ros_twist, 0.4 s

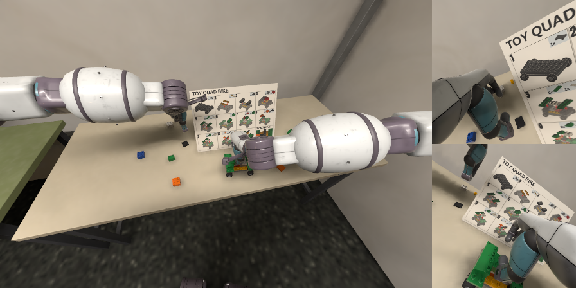R 605 -38 81, 14 3 -99, 96 23 15, 23, tips 25 28 132, 25 89 135, 9 55 93. L 704 230 136, 1 0 -100, -81 -58 -1, 26, tips 24 -26 133, 25 -90 135, 9 -55 93. Base. Head 6 51. Camera 215 8 611, 63 7 -77, 11 -99 0

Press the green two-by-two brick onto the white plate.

right_twist: {linear: {x: 0.001, y: -0.001, z: 0.019}, angular: {x: 0.00, y: 0.00, z: 0.00}}
right_gripper: {position: 0.026}
right_thumb: {thumb_x: 0.000, thumb_y: -0.002, thumb_z: 0.003}
right_index: {index_x: 0.000, index_y: 0.000, index_z: 0.000}
right_middle: {middle_x: 0.000, middle_y: 0.000, middle_z: 0.000}
left_twist: {linear: {x: 0.000, y: 0.000, z: 0.000}, angular: {x: 0.00, y: 0.00, z: 0.00}}
left_gripper: {position: 0.026}
left_thumb: {thumb_x: 0.000, thumb_y: 0.000, thumb_z: 0.000}
left_index: {index_x: 0.000, index_y: 0.000, index_z: 0.000}
left_middle: {middle_x: 0.000, middle_y: 0.000, middle_z: 0.000}
cmd_vel: {linear: {x: 0.000, y: 0.000}, angular: {z: 0.000}}
head: {pan: 0.00, tilt: 0.00}
